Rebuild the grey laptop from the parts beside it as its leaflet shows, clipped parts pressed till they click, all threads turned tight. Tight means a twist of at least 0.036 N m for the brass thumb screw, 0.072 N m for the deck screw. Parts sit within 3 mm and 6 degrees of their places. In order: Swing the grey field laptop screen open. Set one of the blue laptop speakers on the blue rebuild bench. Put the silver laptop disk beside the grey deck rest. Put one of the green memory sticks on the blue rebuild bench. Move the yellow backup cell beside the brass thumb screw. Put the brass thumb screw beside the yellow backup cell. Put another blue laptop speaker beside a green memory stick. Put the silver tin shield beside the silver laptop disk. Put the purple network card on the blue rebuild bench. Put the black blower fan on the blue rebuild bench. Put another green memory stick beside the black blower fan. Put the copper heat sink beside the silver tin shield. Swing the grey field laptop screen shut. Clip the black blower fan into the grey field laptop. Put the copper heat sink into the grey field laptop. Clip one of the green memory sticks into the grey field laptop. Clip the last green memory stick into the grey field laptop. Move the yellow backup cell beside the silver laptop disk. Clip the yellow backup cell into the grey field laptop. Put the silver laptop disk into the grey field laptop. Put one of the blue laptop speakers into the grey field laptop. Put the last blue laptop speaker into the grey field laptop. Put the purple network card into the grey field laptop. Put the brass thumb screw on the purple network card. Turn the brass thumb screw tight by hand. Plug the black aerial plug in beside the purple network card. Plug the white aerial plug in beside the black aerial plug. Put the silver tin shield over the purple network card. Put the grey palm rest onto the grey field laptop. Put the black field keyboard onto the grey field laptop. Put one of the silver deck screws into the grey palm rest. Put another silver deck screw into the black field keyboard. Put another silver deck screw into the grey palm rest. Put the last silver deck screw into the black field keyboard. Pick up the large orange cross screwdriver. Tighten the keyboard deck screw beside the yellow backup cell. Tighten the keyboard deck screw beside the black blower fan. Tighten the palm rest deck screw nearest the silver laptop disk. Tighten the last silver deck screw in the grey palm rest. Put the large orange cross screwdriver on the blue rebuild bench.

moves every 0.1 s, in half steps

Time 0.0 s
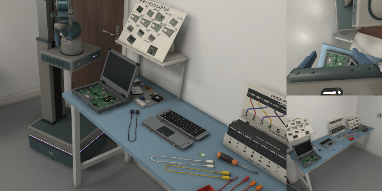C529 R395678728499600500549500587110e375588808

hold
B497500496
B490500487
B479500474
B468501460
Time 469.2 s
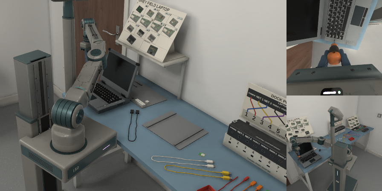C529 R438701718505600499445502416031e458662637

hold
hold
hold
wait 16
R498530503
R495534504499506502500
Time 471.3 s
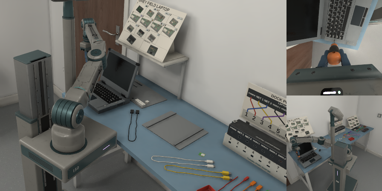C529 R438701718505600499445502417031e458662636

R493536508497512501500
R493536508497510501500
hold
R496502503501500498500
hold
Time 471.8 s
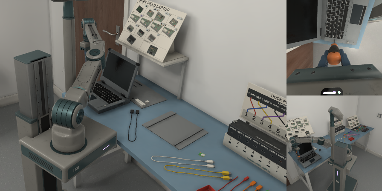C529 R438701718505600498440501420031e456662637

hold
hold
hold
R500500500500500500500
hold
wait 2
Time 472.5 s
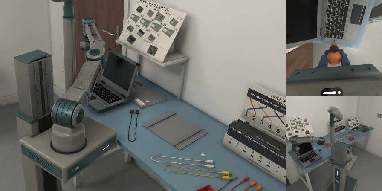C529 R438701718505600497440501420031e456662637

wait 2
R504498497502500501500
R506498497503500504500
R510494494503500506500
R510490494503500506500
R506486497
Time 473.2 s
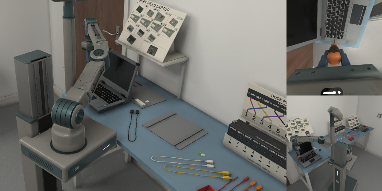C529 R440700718501600500440500420031e462661635

R498484499
R496484500
R501484498
R518490492
R531496485
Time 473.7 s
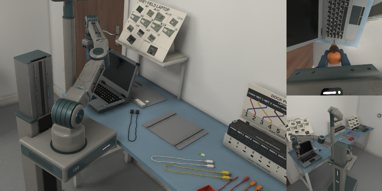C529 R441696717501600500440500420031e462659635

R526500490
R509500496
R498500499
hold
R503498499
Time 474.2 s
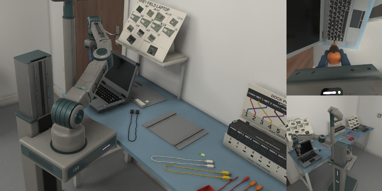C529 R444696716501600500440500420031e466659633

R506498497 B499500502
R513500493500502500500 B497500505
R518500492 B494500510
R524498490500502500500 B491500514
R531498485500502500500e534504489 B489500517
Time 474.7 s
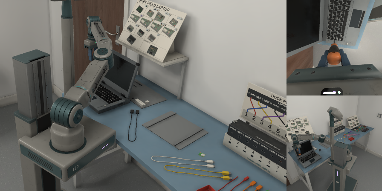C529 R443696716500600500441500419031e466659634

R542498482500504500500 B488500519
R552500481500506500500 B487500521
R560500479500506500500 B486500523
R563500478500506500500 B485500523
R567498478500508500500e551502478 B485500523
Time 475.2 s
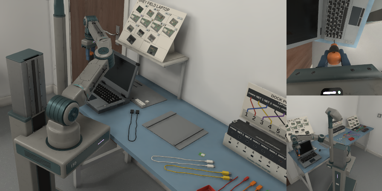C529 R439696716500600500444500417031e468658636

R567498483498508499500 B486500521
R564500483498508499500 B487500520
R562500480500508500500 B488500518
R558498482500508500500 B490500515
R549498486500508500500e533504482 B492500511
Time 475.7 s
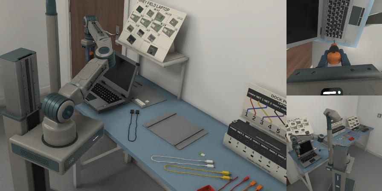C529 R439696717501600500443500418031e468658637

R539498488500506500500 B494500508
R530500492500504500500
R526498494500504500500 B499500501
R524498495500504500500 B500500501
R519500495 B500500502
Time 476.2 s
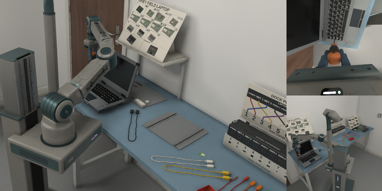C529 R444696716501600500441500419031e471658636

R511500497500502500500 B500500504
R508498498 B500500507
R508498498500502500500 B500500510
R511498497500502500500 B500500511
R516500495500504500500 B501500512
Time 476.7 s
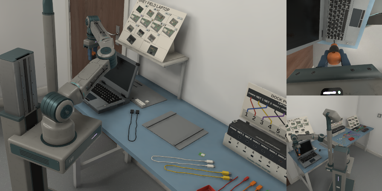C529 R442696716501600499442500419031e470658636

R522500494500504500500 B501500513
R525498493500504500500e517506491 B500500515
R526498494500506500500 B500500516
R529500493500506500500 B500500518
R533500491500506500500 B500500519
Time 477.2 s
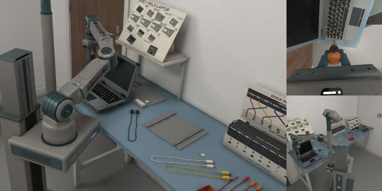C529 R441696717500600500442500418031e471659637

R535498490500506500500 B500500520
R537498491500508500500 B500500522
R542500491500508500500 B500500522
R543500490500508500500e525504484 B501500523
R545498489500508500500e527506485 B501500523
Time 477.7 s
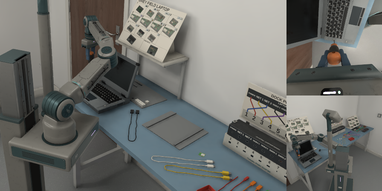C529 R439696717500600500443500418031e472658638

R548498488500510500500 B500500524
R549498491500510500500 B500500524
R550500489500510500500 B500500525
R550500489500510500500 B500500525
R550498489500510500500e528504483 B500500525
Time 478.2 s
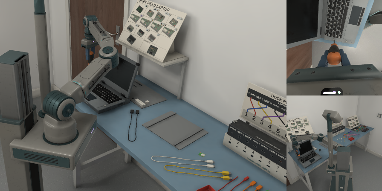C529 R439696717500600500443500418031e473658639

R551498487500508500500 B501500525
R553500488500510500500 B501500525
R553500488500510500500 B500500524
R549498491498510499500 B500500524
R549498491498510499500e526504482 B500500524
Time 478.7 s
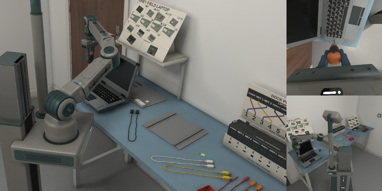C529 R439696717500600499443500418031e474658639

R550498489500510500500e530506483 B500500523
R550500489500508500500e531502478 B500500521
R548500488500508500500e530502480 B500500520
R545500489500508500500 B501500520
R543498490500508500500 B501500519
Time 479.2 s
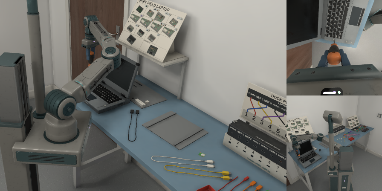C529 R440696717500600499443500418031e476659640

R542498491500508500500 B500500517
R539498492500508500500 B500500515
R536500493500508500500 B500500514
R533500491500506500500 B500500513
R528498491501506498500e518506489 B500500511
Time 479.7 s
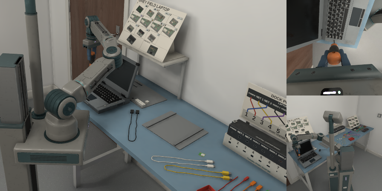C529 R441696716500600499442500418031e478658639

R525498493501506498500e514506492 B500500510
R524500495500504500500 B500500508
R519500495500504500500 B500500506
R516498495 B500500504
R514498496500502500500 B500500503
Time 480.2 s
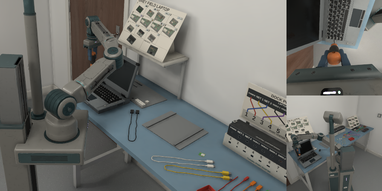C529 R443696716501600500441500419031e479659639

R511498497
R508500498500502500500
R508500498
hold
R501498498
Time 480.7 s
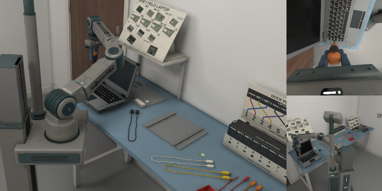C529 R445696716501600500440500420031e480658638

hold
hold
hold
Re497480494
Re492456486
R498498499e484436480
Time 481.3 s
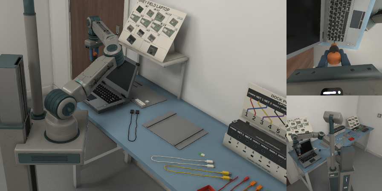C529 R445696715501600500440500420031e479654637

Re479434481
Re474436481
R500498500e469440482
Re465444485
Re461448487
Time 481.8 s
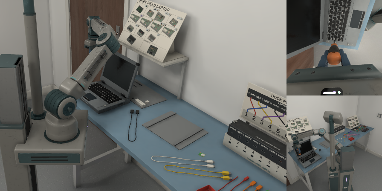C529 R445697715501600500440500420031e472638632

R497498501e458452490
Re455456491
Re452460491
R500498500e454466492
Re453468494
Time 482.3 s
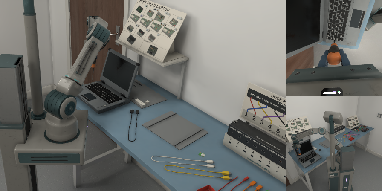C529 R445696715501600499440500420031e460627630

Re452472496
R500500500e452476496
R502500501e453480499
Re464486498
hold
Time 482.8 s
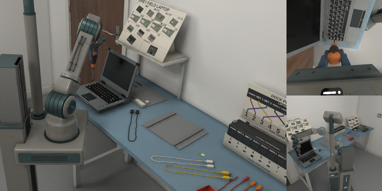C529 R445696716501600500440500420031e448621629

hold
R498494499500488500500
R497490498500472500500
R492490498501444498500
R489494499501418498500
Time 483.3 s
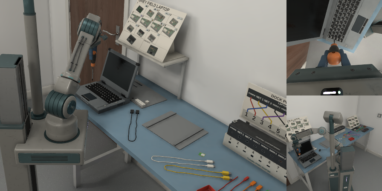C529 R444695715501600500467500406031e449621629

R487496499499400497500
R487498502499392497500
R486500504499388497500
R487500502501390498500
R487504499502406497500
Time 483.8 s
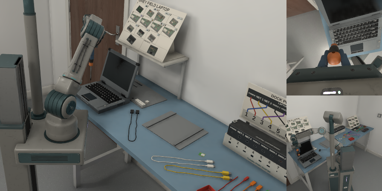C529 R440695716504600501560499420031e453623630

R488510500502428497500
R493512501501456498500
R497512501500480500500
R500506500
R500502500
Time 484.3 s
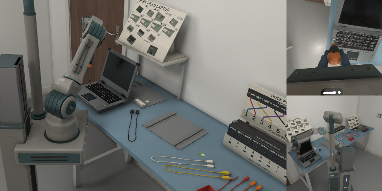C529 R439697716504600503580498440031e455624630

R500500500500500500500
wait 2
R500502500
R502508501
R501510503
R501510503
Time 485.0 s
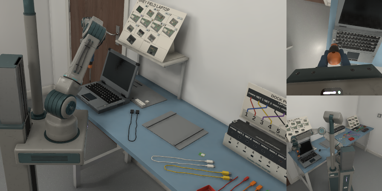C529 R439699717504600502580498441031e455625631

R499508502
R500508500
R500506500
R501506498
R501508498
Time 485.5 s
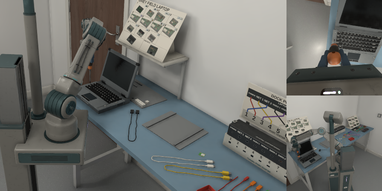C529 R439701717504600502580498441031e455626631

R500500500
hold
hold
hold
hold
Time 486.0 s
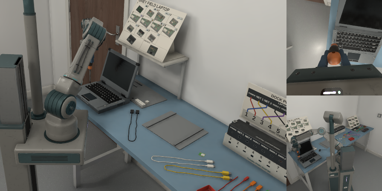C529 R439701717504600502580498441031e455626631

hold
hold
R500502500500508500500
R499504502500548500500
R496504500503590499500
R496504503503610499500
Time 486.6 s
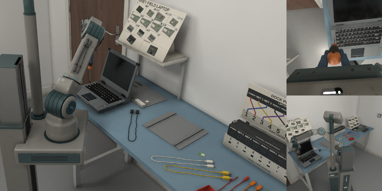C529 R439701717505600502556499417031e452625631

R500504504502616501500
R499504506502618501500
R502504505502616501500
R499504506503616499500
R503504506502618501500
